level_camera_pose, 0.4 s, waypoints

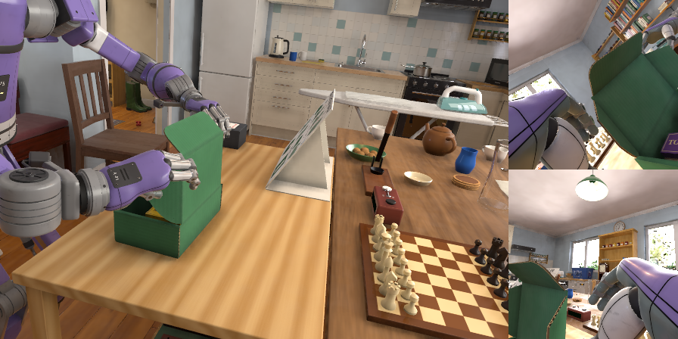R -116 267 577, 35 56 75, 76 -64 13, 47, tips 15 16 124, 21 78 125, 4 78 125, -12 79 122. L -79 288 914, 43 79 -43, -44 60 67, 46, tips 15 -16 125, 21 -77 125, 4 -77 125, -13 -79 122. Base. Camera 1230, 4 36 93, 99 -11 0
R471567394535556575576436513047t500500500i500500500m500500500r500500500 L480572478543579457456560567046t500500500i500500500m500500500r500500500 B500500500

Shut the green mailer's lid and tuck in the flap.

L482573474545576453448565556047t500501500
